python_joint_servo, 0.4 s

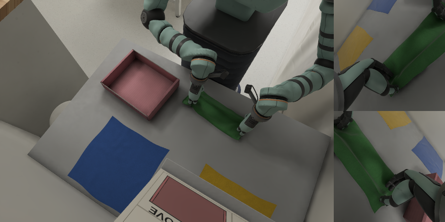R joints 35 7 -61 97 58 -121 109, 315 54 823, -38 -3 -93, 92 7 -38, 24, tips 12 21 105, 18 58 105, 3 58 105. L joints -1 31 -14 121 61 -112 61, 317 264 823, -38 1 -93, -93 3 38, 24, tips 13 -21 105, 18 -58 105, 3 -58 105. Torso joints 315. Base. Camera 674 181 1598, -28 -23 -93, -57 82 -3
right.servo_j([0.608, 0.121, -1.057, 1.701, 1.020, -2.108, 1.909])
right.gripper.move(0.024)
right.move_thumb(0.012, 0.021, 0.105)
right.move_index(0.018, 0.058, 0.105)
right.move_middle(0.003, 0.058, 0.105)
left.servo_j([-0.020, 0.547, -0.239, 2.112, 1.058, -1.960, 1.064])
left.gripper.move(0.024)
left.move_thumb(0.013, -0.021, 0.105)
left.move_index(0.018, -0.058, 0.105)
left.move_middle(0.003, -0.058, 0.105)
torso.move(0.315)
base.move(0.000, 0.000, 0.000)

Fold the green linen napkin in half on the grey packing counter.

right.servo_j([0.608, 0.117, -1.044, 1.721, 1.042, -2.147, 1.925])
right.gripper.move(0.025)
left.servo_j([-0.013, 0.550, -0.233, 2.127, 1.084, -1.992, 1.086])
left.move_index(0.017, -0.058, 0.105)
